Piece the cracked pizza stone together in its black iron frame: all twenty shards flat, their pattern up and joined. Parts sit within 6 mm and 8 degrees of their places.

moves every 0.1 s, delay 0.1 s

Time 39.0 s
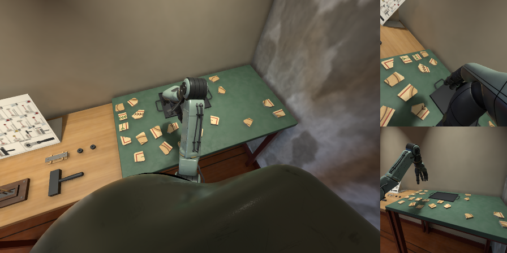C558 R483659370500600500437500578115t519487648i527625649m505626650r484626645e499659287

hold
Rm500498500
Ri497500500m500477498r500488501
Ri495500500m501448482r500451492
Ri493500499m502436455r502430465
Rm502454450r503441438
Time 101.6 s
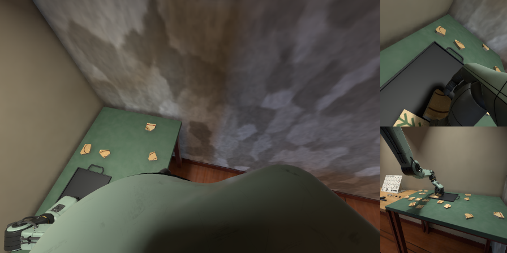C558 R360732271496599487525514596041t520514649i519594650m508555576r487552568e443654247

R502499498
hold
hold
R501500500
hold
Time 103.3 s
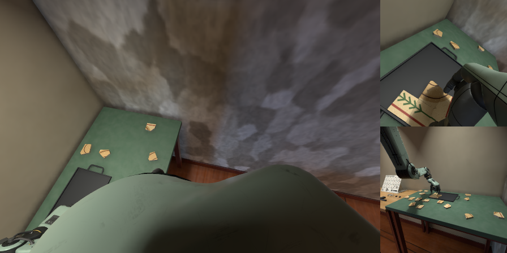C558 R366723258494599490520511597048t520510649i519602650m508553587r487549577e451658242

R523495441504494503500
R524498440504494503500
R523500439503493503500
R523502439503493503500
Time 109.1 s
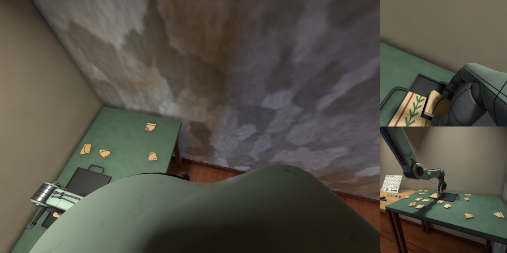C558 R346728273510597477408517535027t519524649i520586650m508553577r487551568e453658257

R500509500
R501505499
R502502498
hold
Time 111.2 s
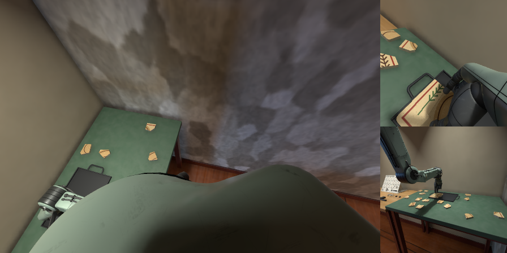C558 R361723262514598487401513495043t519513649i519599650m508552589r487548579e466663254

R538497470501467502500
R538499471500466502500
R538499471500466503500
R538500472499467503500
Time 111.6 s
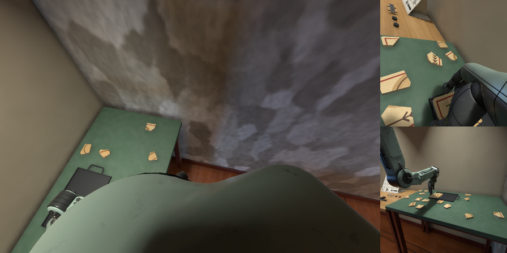C558 R378721250513599498416510447044t519513649i519599650m508552589r487548579e476666250

R539501472499466502500
R538502472499466502500
R538503472498467502500
R538504472497467502500
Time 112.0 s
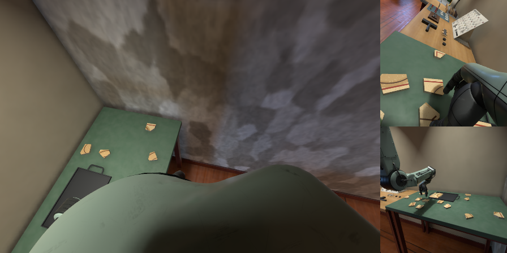C558 R395721238507600503453506412044t519513649i519599650m508552589r487548579e485667248

R539505472497467502500
R536506475497469502500
R531508478497473501500
R523509483498480500500
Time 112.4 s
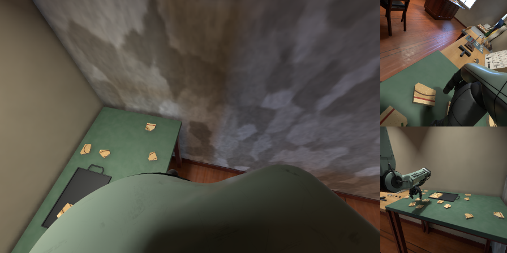C558 R411723226501600502500502400044t519513649i519599650m508552589r487548579e491668246

R516509489499486500500
R508506494499493499500
R502503498499498499500
R500501500
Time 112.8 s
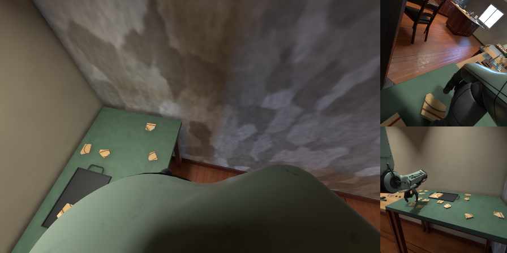C558 R419727220500600501523501403044t519513649i519599650m508552589r487548579e493668246

hold
hold
R500511500t500505500i500496500
R500520500t500509500i500493500
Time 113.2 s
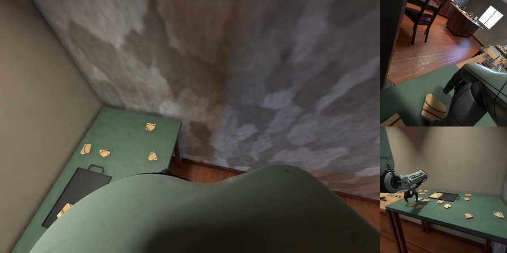C558 R419727220500600500523500403044t519513649i519599650m508552589r487548579e492668246

R500518500t500511500i500490500
R500511500t500511500i500489500
R500505500t500501500i500497500
Rt501502500i501498500m500500499r500500499
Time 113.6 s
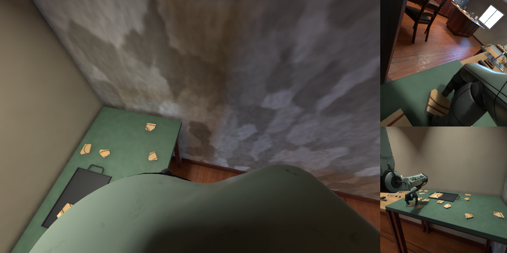C558 R419734220500600500523500403028t519523649i519589650m508552589r487548579e492668246

Rt501506499i501494499m500500497r500500497
Rt501509499i501492499m500500496r500500496
Rm500500496
Rt501510499i501490499m500500496r500500497
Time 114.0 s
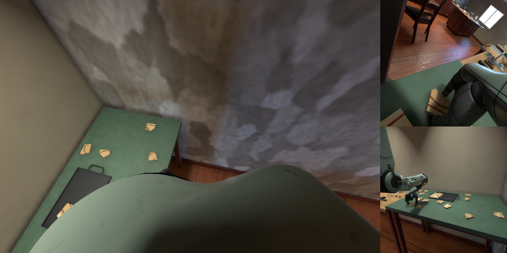C558 R419734220500600500523500403027t519524649i520589650m508552586r487548576e492668246

Rm500500496r500500497
Rt501510498m500500496r500500497
R500499500m500500496r500501497
R500492500m500500496r500501497
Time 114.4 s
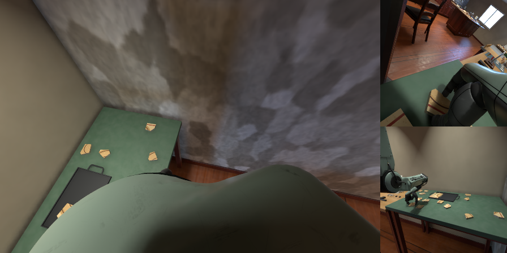C558 R419734220500600500523500403027t519524649i520588650m508552581r487548572e492668246

R499485501500501500500
R496484506500506500500i501490498m500501498r500501497
R491486513500513500500
R486488521500520500500
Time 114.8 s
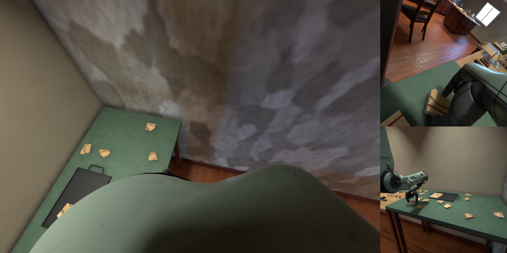C558 R417729222500600500516500401027t519524648i520588650m508553577r487550569e493668246

R482490526501525500500m500501499r499502499
R480492529501529500500
R478493532501532500500
R478495533502533499500
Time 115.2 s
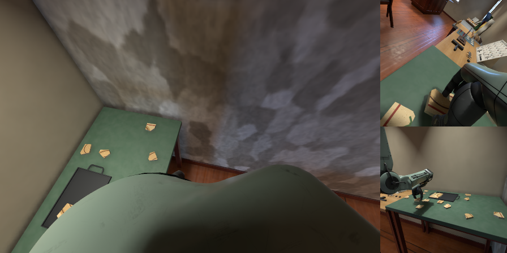C558 R409724234500600500476500403028t519524648i519588650m508554576r486552567e495668246

R478496533502533500500
R477497532502532500500
R477497532502532500500
R477498533502532500500
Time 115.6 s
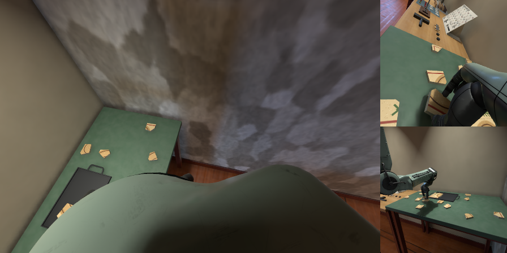C558 R399723249503600501432503427028t519524648i519588650m508554576r486552567e495668245

R477499533501533500500
R477500533501533500500
R477501533502532500500
R477502533502532500500
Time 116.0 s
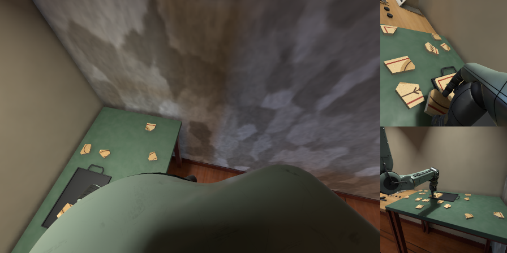C558 R389723264505600500405504470028t519524648i519588650m508554576r486552567e494668246

R477503532501532500500
R479504529501530500500
R481506526502526500500
R486508520502520500500
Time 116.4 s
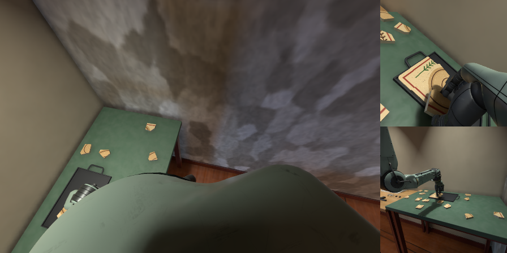C558 R379724277505600498401506516028t519524648i519588650m508554576r486552567e488668248

R490508513501514500500
R495505506501507500500
hold
hold
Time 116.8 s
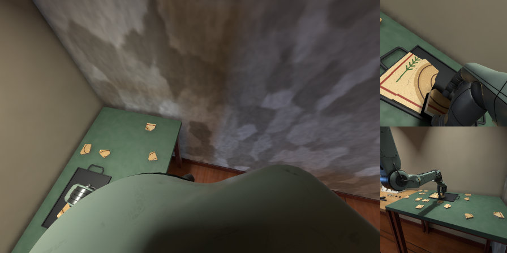C558 R376727282505600497406506533028t519524648i519588650m508554576r486552567e484667249

hold
hold
R500507500
R500513500
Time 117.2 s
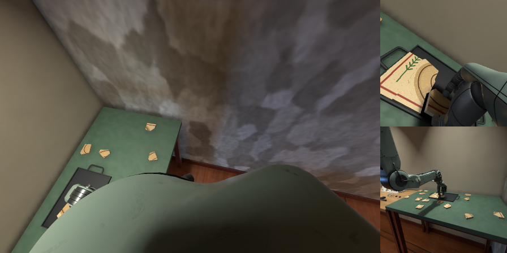C558 R375727282505600498406505533028t519524648i519588650m508554576r486552567e484667249

R500512500
R500509500
R501505499
R501502498
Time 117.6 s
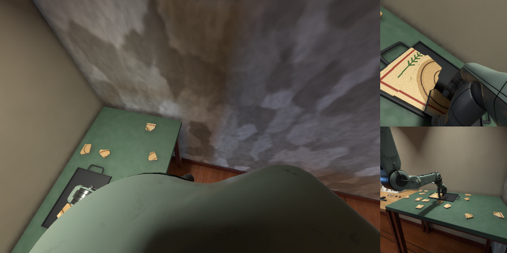C558 R376733282505600498406506533028t519524648i519588650m508554576r486552567e484667249

R501500497
R501500497
R501500499
hold
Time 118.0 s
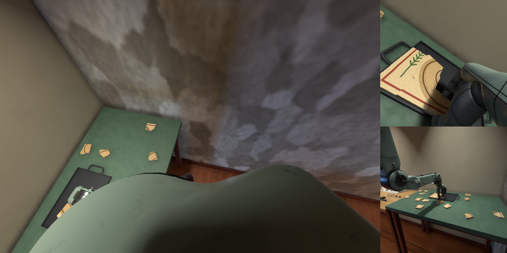C558 R376733281505600498406506533028t519524648i519588650m508554576r486552567e484667249

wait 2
Rt500505499i501495499
R500498500t500499500i500499500
R500497500i500501500
R500496500
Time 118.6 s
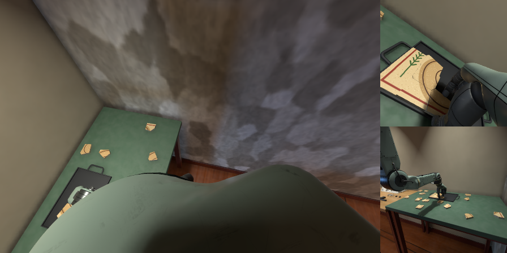C558 R376733281505600498406506533030t519523648i519589650m508554576r486552567e484667249

R501492500t500499500i500501500
R499487498t500497500i500503500m500499503r500499503
R492486491500498500500t500494500i500507500m500498508r501497507
R485487482500495500500t500491500i500510500m500498509r501497508
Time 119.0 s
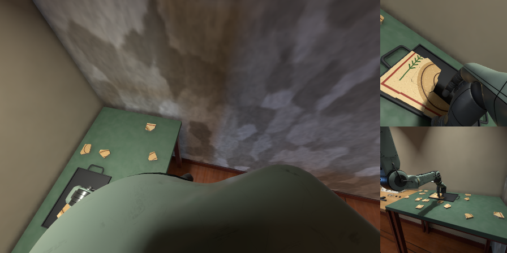C558 R375728280505600498406505533032t519521648i519591650m508553578r486551569e484667249

R476488472500493500500t500491500i500509500m500499508r500498508
R468490463500491501500m500500506
R463492457500489501500r500500503
R461493454500488501500r500500502
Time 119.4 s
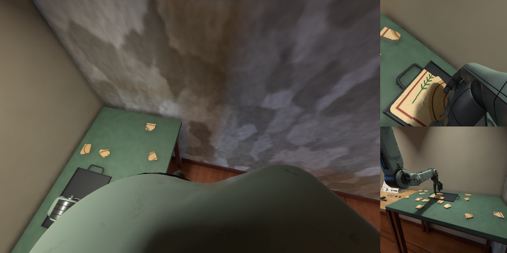C558 R364723266504600499402504521045t519511648i519601650m508552588r486548578e478666249

R460495453499488502500
R460497453499488502500
R460498453500488502500
R460499453499488502500
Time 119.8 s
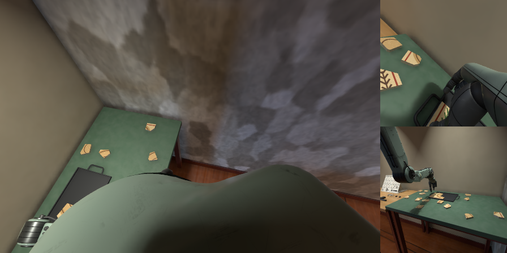C558 R346722245503600501400503502046t519511648i519601650m508552589r486548580e462663247

R460502453499488502500
R461503454499488502500
R465504459499490502500
R470506466499491502500
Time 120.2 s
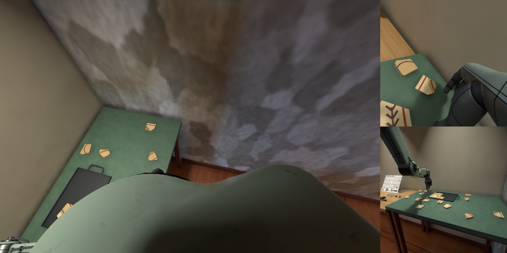C558 R328723224502600500401502484046t519511648i519601650m508552589r486548580e444654242

R477508474499493501500
R483509480499495501500
R490507489
R497503497500499501500
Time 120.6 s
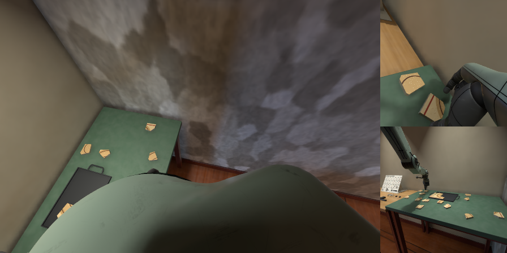C558 R319726213501600500403501475046t519511648i519601650m508552589r486548580e429643237

hold
hold
R500500501
hold
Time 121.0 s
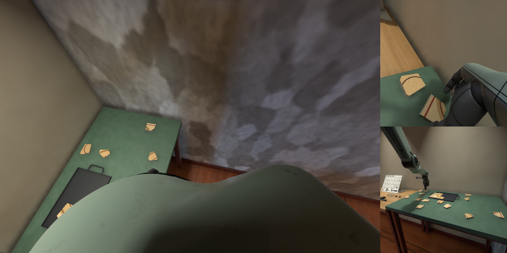C558 R319727213500600500403500474046t519511648i519601650m508552589r486548580e427642236

hold
hold
R500511501t500502500i500499500
R500520501t500505500i500495500
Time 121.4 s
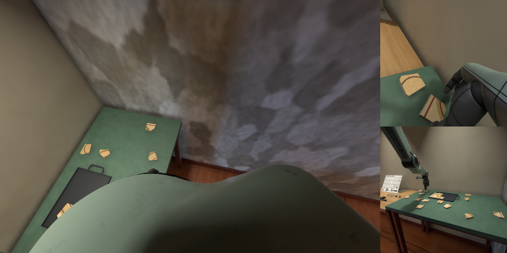C558 R318727213500600500403500474046t519511648i519601650m508552589r486548580e427642237

R500518500t500509500i500492500
R500511500t500511500i500490500
R500505500t500511500i500489500
Rt500501500i500498500
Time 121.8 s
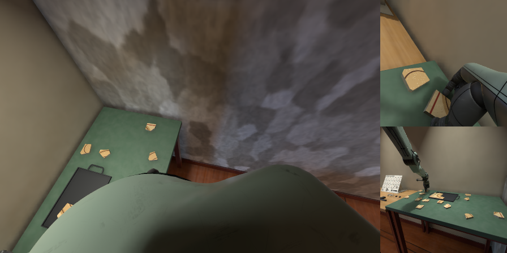C558 R319734213501600500403501474032t519520649i519592650m508552589r486548580e422637236

Rt501503500i501496500m500500498r500500498
Rt501507499i501493499m500500496r500500496
Rt501508499i501492499
Rt500511499i501490499m500500496r500500496
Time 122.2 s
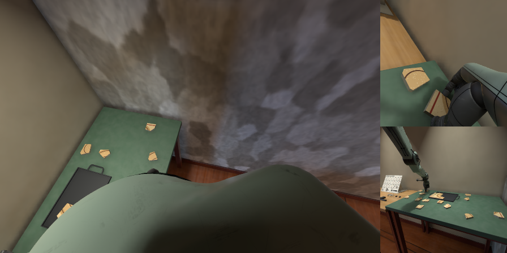C558 R318734213500600500403500474031t520521649i520590650m508552586r486548577e421636236

Ri501490499m500500496r500500497
Rm500500496r500500497
R500499500i501489498m500500496r500501497
R500492500m500500496r500501497
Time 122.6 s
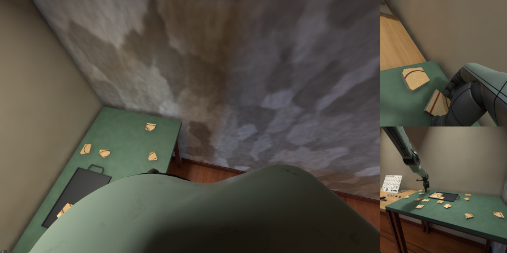C558 R318734213500600500403500474030t519522649i520590650m508552581r486548573e421636236

R501485501
R507484509500497501500t501511498i501490499m500501497r500501497
R513486518499494501500
R521488529499490501500
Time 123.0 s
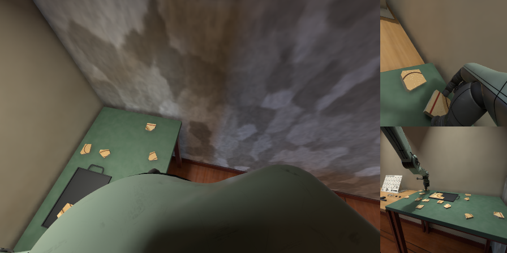C558 R321729216499600500404500471030t519522649i519590650m508553577r486550569e428643238

R528489538499486502500m500501499r500502498
R534492545498483502500
R536493549498482502500
R537494551498481502500
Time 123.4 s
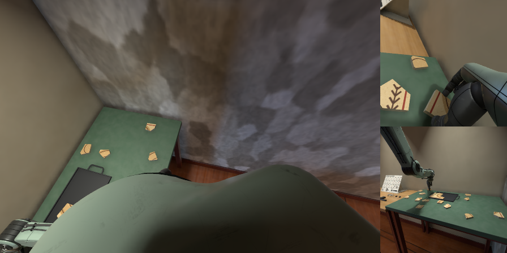C558 R333724233496600498413495451031t519522649i519590650m508554576r486552567e443654247

R537496552498481501500
R536497552498481501500
R536499552498481501500
R537500553498481500500
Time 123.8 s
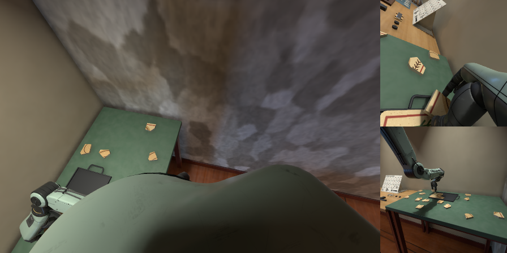C558 R349722256493600494431491428031t519522649i519590650m508554576r486552567e452658258

R537500553498481500500
R536501552497481500500
R536503551497481500500
R534504549498482500500
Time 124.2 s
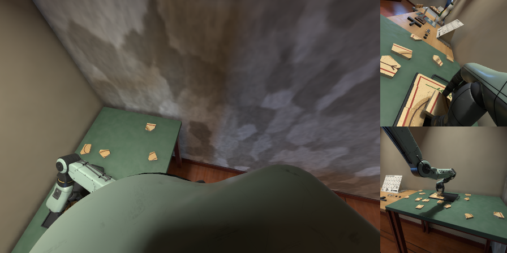C558 R365722278493599488455486412031t519522649i519590650m508554576r486552567e452655269

R530506544498484499500
R523507534498487499500
R516508524499491499500
R509506513500495499500
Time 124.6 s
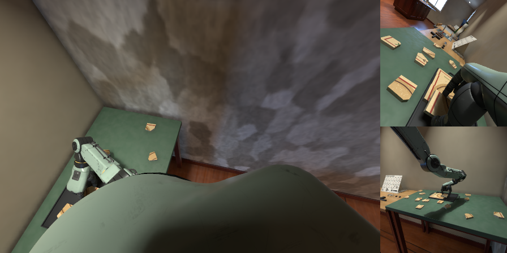C558 R377725295495598483475483405031t519522649i519590650m508554576r486552567e447648283

R503502504
hold
R500500500
hold
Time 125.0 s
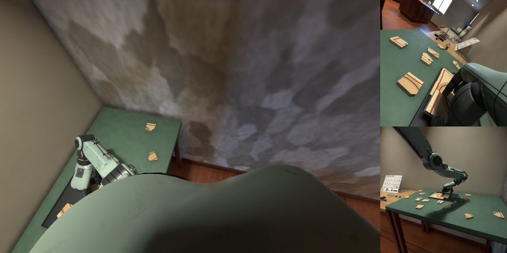C558 R379726297496599483478483404031t519522649i519590650m508554576r486552567e445645286

hold
R500506500
R500512500
R501512500
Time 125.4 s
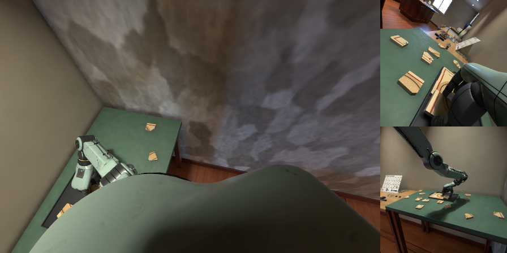C558 R379728297496599483478483404031t519522649i519590650m508554576r486552567e445645287

R501509500
R500505500
R501502499t500510498
R502501498
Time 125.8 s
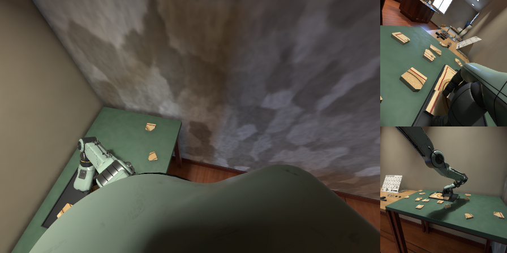C558 R379732297496599483478483404031t519522649i519590650m508554576r486552567e443642288

R501500497
hold
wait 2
R500499500t500505499i501495499
Rt500499500i500499500
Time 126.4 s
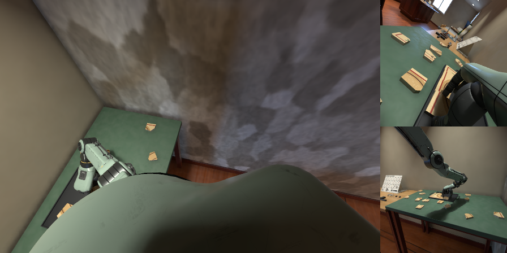C558 R380732296496599483478483404031t519522648i519590650m508554576r486552567e444644288

R501498500i500501500
R501495500
R500491500t500499500i500501500
R501488500t500498500i500503500m500499503r500499502
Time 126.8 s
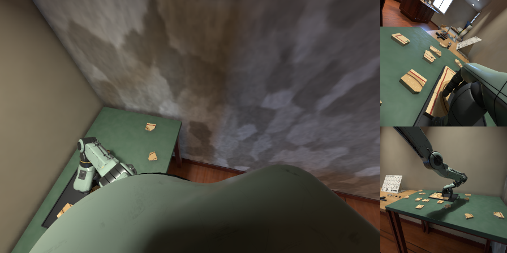C558 R380730296496599484478483404033t519520648i519591650m508554576r486552567e445645287

R507487501501502500500t500494500i500506500m500499507r500497507
R514486502502505499500t500493500i500507500m500500507r500497509
R522488503502508499500m500500507r500498508
R527491504503510499500m500500507r500499506
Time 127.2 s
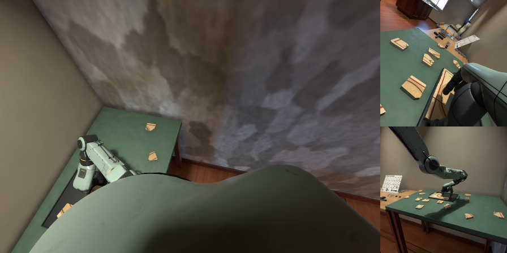C558 R384724297496599486473486405042t519514648i519597650m508553583r486549575e452651282

R530493504503510498500
R536496506504512498500
R543499508505516497500t500501500m500500501
R545503507504517497500
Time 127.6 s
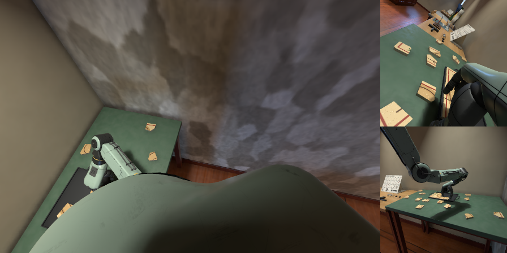C558 R399721300496600493456492411044t519512648i519599650m508553589r486548579e467660273

R543507507504515497500
R534511506504512497500m500500501
R522513504503508497500
R512511503501504498500
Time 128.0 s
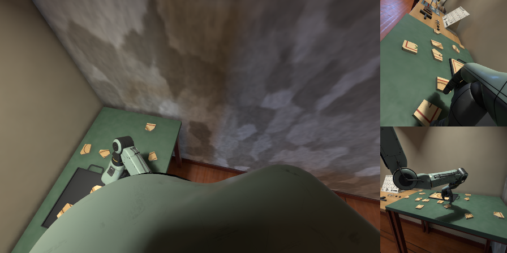C558 R415725303499600499438499422043t519513648i519599650m508553589r486548579e481666263

hold
hold
hold
hold
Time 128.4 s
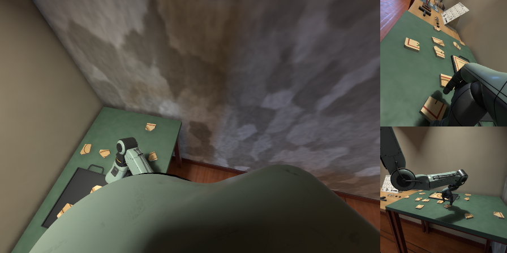C558 R417727304500600500436500423043t519513648i519599650m508553590r486548579e483666261

R500511500t500503501i500498500
R500521500t500506501i500495500
R500518500t500509500i500491500
R500511500t500511500i500490500
